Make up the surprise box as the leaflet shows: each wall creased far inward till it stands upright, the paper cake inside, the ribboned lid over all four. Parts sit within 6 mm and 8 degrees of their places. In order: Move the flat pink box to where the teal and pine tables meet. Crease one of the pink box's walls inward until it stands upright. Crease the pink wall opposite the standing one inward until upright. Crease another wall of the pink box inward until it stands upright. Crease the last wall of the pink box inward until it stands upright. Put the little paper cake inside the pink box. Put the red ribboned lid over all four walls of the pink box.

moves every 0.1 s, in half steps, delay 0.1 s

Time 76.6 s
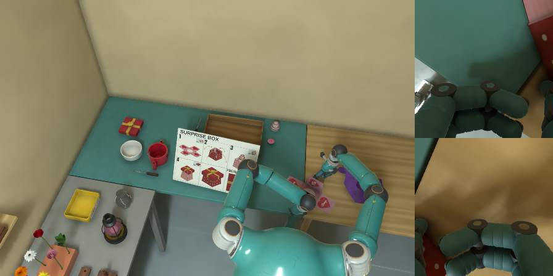C552 R646912502489599496588512547037t500425645i512478598m488478598e669837432 L607913449497596529590490543036t500575646i512522598m488522598e543836463

R477498515496482500500 L523498487496484494500
R499478510500500506500 L503480492499502492500e490484505
R518454507503518512500 L482458495501522488500
R526430504505528514500 L474434496501532486500
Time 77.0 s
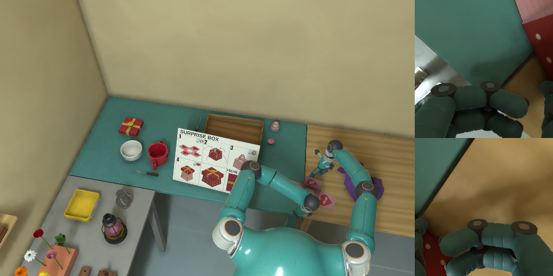C552 R645909504486599495585515550037t500425645i512478598m488478598e664837435 L609911448501596528588486546036t500575646i512522598m488522598e544836462

R524416500505530516500 L476420500501532486500
R521410485505528516500e565450460 L479412515501532486500
R520414465505528516500 L480414533501532486500
R528426438505528516500 L472424556501532486500
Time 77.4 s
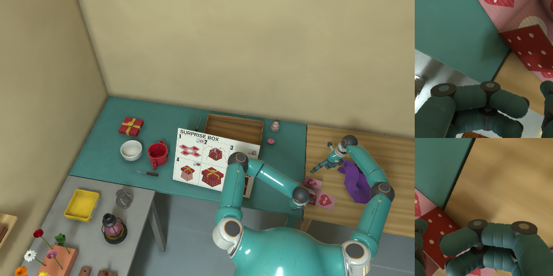C552 R650889501473596504592524530037t500425645i512478598m488478598e680826425 L604891451520595525594474521036t500575646i512522598m488522598e524822467

R536442418505526516500 L465440576501532486500
R538456406503526518500 L460452588501532486500
R536464408503526518500 L462462588501532486500e399490487
R529474420503528516500 L469472580503532486500e419494485
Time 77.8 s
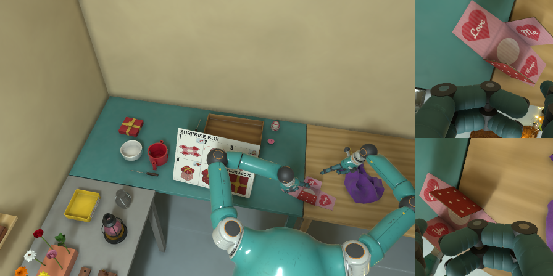C552 R657878483463592514593535512037t500425645i512478598m488478598e700820403 L597880468536592519593464498036t500575646i512522598m488522598e501819466

R522484433503526516500 L476480567503530488500
R511492463501516510500 L487488537503518492500
R503500488 L497498512
hold
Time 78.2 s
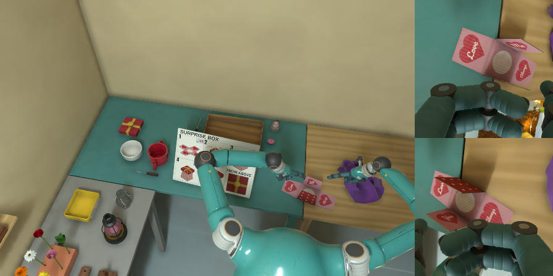C552 R660876474459589521591541501037t500425645i512478598m488478598e705818390 L594877476544589514590458485036t500575646i512522598m488522598e493819464

hold
hold
hold
hold
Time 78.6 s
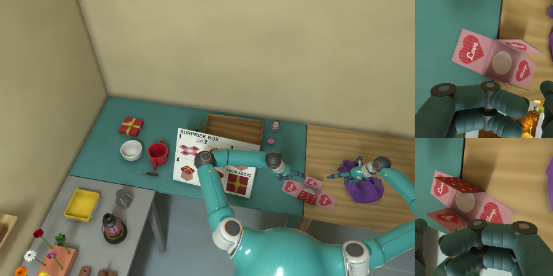C552 R660876474459589520591541501037t500425645i512478598m488478598e705818391 L594878477544589515590458485036t500575646i512522598m488522598e493819464

L500502498
hold
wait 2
R513506485501510490500 L487506515503506510500
R528514468499518480500 L474512530509510519500
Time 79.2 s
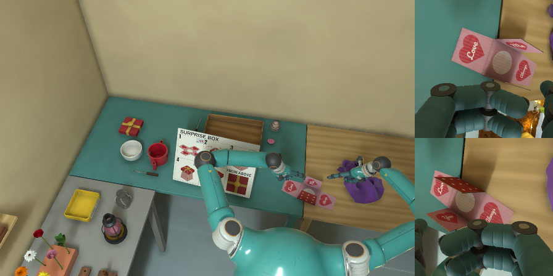C552 R660876474460589521591541500037t500425645i512478598m488478598e705817389 L594878477543589515590459485036t500575646i512522598m488522598e493819464

R541524455498522476500 L461524544513512521500
R548536447498524476500 L453536551513510523500
R552546443498524476500 L446546559513510523500
R550552443498522474500 L446550559513510523500
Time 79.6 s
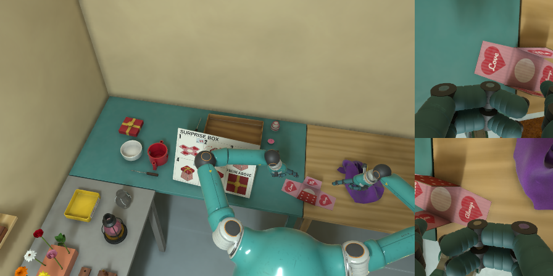C552 R670883464480595525596524484037t500425645i512478598m488478598e708814379 L585884486530594519594476474036t500575646i512522598m488522598e493819464

R542560449498522474500 L452560553511510523500
R531568456500524476500 L463568544511512523500
R516572467498524476500 L480572529513512521500e526520508
R502572476498522474500 L493570516513510521500
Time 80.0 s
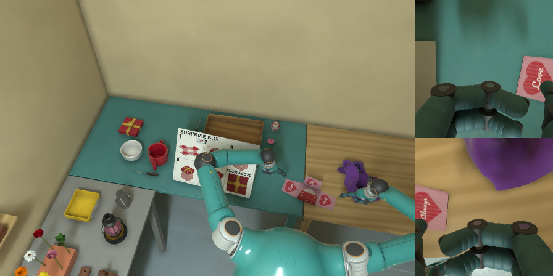C552 R679896454503597526594506467037t500425645i512478598m488478598e709816376 L575898497516596525593494465036t500575646i512522598m488522598e495824465

R493558485498522474500e493526552 L503556510513510523500
R491544487497522478500 L506544506511510521500
R492524495499514486500 L506526502507506513500
R496516498500506494500 L500516500504502504500
